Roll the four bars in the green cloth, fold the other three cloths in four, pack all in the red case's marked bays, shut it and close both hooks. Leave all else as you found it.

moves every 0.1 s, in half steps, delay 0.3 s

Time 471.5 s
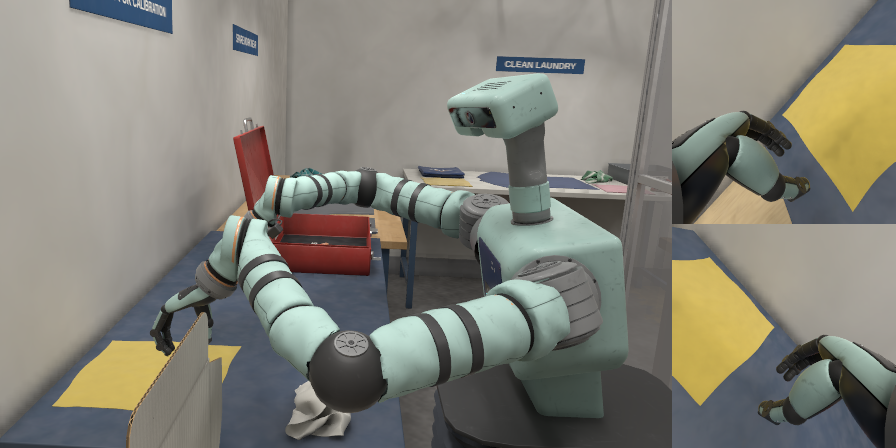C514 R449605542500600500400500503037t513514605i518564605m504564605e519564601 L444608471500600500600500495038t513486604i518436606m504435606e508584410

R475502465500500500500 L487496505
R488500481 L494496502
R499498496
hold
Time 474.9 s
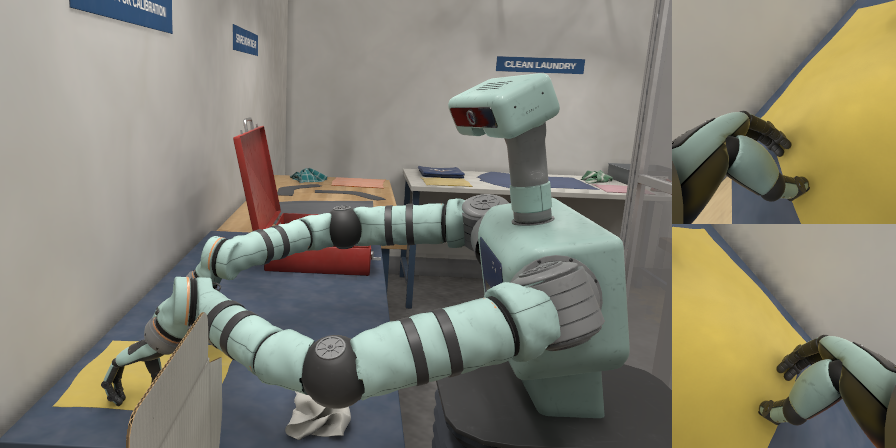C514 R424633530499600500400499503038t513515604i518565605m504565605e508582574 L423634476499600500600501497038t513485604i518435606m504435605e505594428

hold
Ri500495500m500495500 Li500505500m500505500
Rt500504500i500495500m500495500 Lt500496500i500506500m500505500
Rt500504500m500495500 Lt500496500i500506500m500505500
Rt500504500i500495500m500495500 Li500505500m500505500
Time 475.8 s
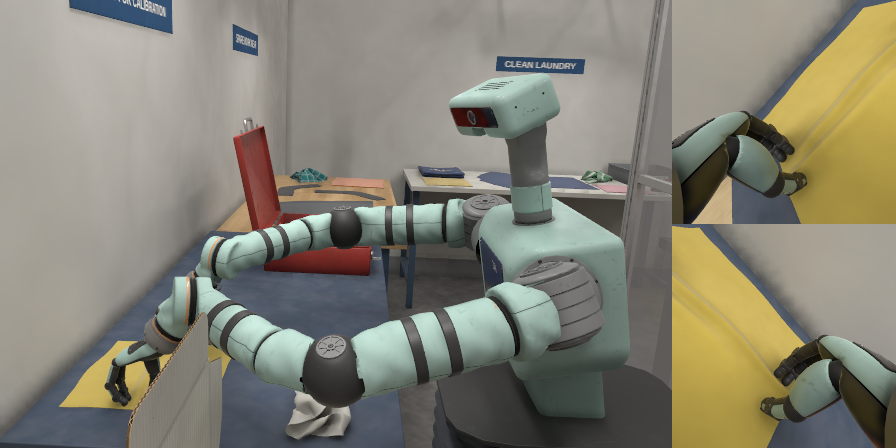C514 R424633530499600500400499503024t512519605i518556605m504555605e508582573 L423633476499600500600501497023t513480604i518445606m504445605e505594429

Ri500495500m500495500 Lt500495500i500506500m500505500
Rt500506500i500495500m500495500 Lt500495500i500506500m500505500
Rt500506500i500495500m500495500 Lt500495500i500507499m500505500
Rt501506500i500494500m500495500 Lt500494500i500507498m500505500
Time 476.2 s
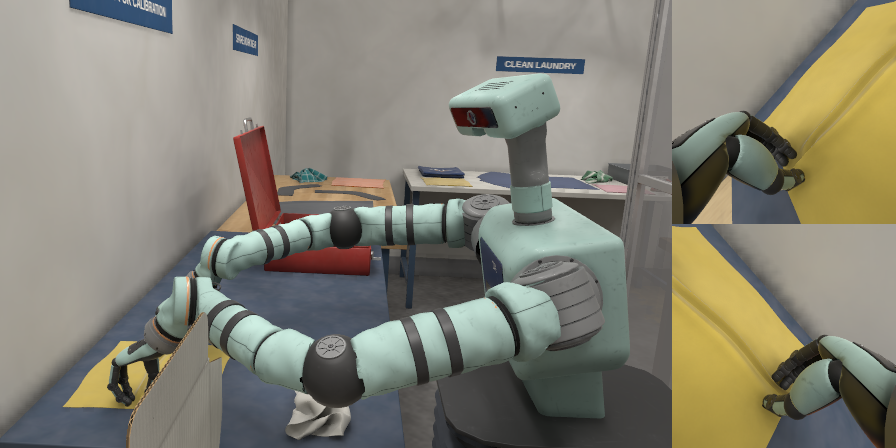C514 R424633530499600500400499503014t512523605i518550605m504549605e508582573 L423633476499600500600501497012t513476605i518452606m504451605e505594429

Rt501507500i500494499m500494500 Lt500494500m500505500
Ri500494498m500494499 L500504500t500499500m500506500
Rt501507498i499496499m500498499 Lt500494498m500502499
R503508501t501513497i499493498m500496498 Lt500488496i499507497m500503497
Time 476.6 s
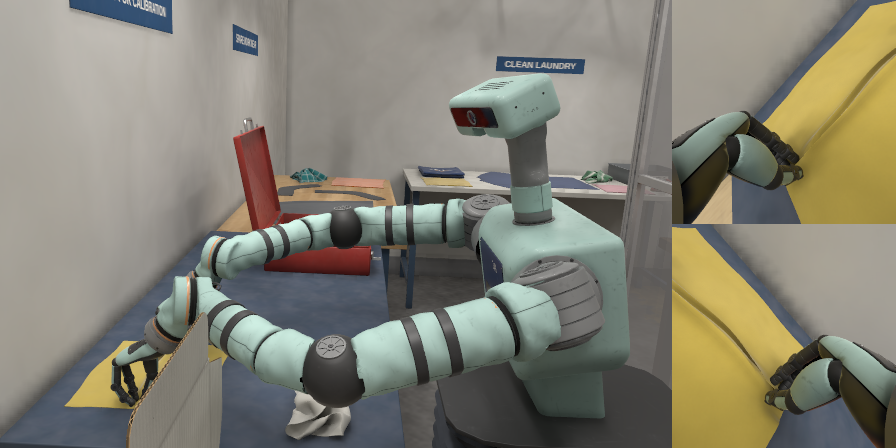C514 R424633530499600500400499503004t512527605i518545606m504544606e508582573 L423633476499600500600501497002t513472605i518458606m504457606e505594429

Rt501516495i499492497m500495497 Lt501485495i499509496m500503497
Lt501486496i499508497
Ri499493497
Rt501515495m501495498
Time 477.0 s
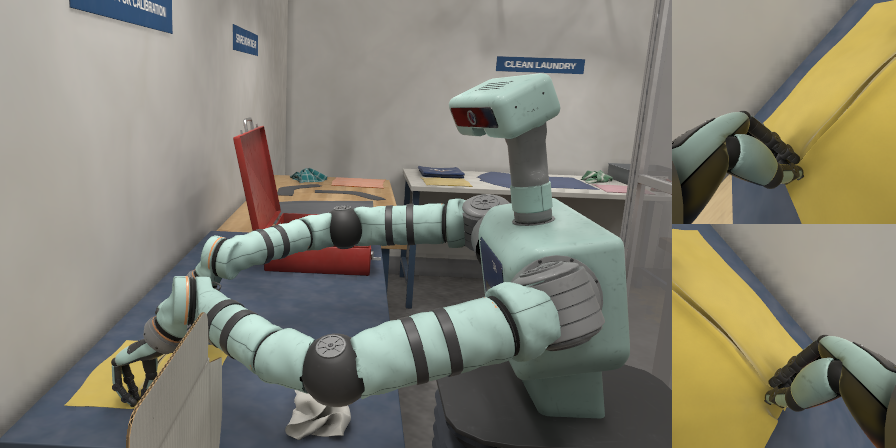C514 R424633530499600500400499503001t512528606i518541605m503542606e508582574 L423633476499600500600501497000t513472605i518459605m503459606e505594429

hold
hold
hold
hold
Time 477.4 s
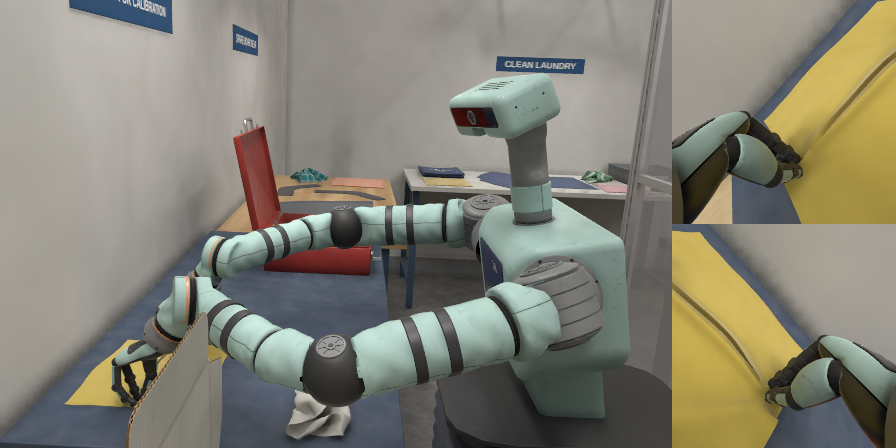C514 R424633530499600500400499503000t512529606i518540605m503540605e508582574 L423633476499600500600501497000t513471605i519459605m503458605e505594429

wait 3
R502502499 L502498499
R503496501 L502492499
R503490501 L502486499
R504482500 L502480499
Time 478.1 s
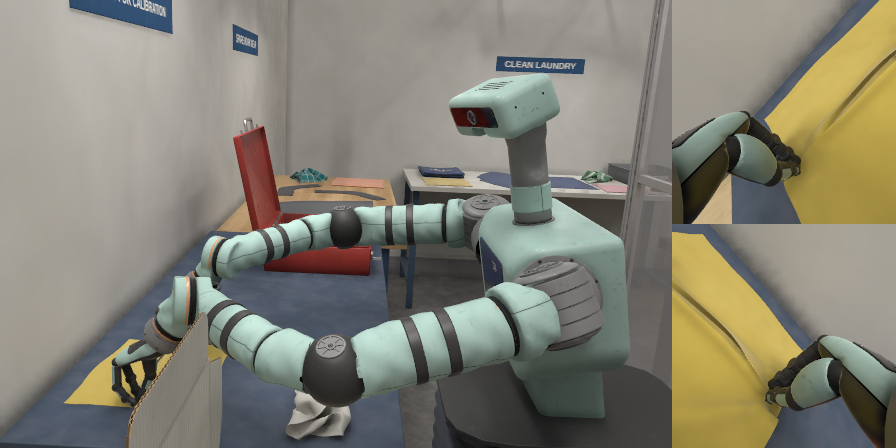C514 R424633530499600500400499503000t512529605i518539604m503539605e508582574 L423633477499600500600501497000t512467604i518462604m503459605e505594429

R506476500 L504476500
R506474500 L504474500t502491497
R504474500 L504474499
R504474499 L504474499i499503499m500501500
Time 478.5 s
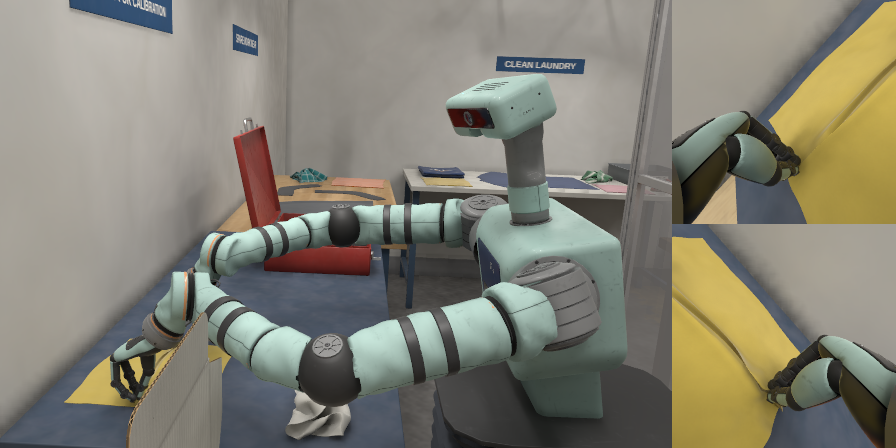C514 R423631530499600500400499503000t511530605i518538604m503539605e508581574 L422631476500600500600500497000t511466604i518462604m503461604e504593428

R504472500 L504472500
R506470500 L504470500
R509464501 L507464501i499503498
R509458501 L511460500t502497499i499500500m501499500
